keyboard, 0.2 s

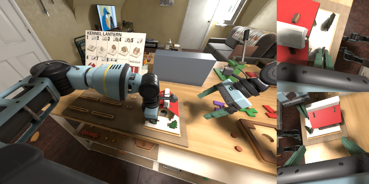R 287 311 261, -55 82 15, 26 0 96, 110. L 81 403 243, 21 98 -5, -26 0 -97, 6. Base. Head 15 42. Camera 1267, 0 67 74, 100 0 0

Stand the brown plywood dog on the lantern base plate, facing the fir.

L> z13
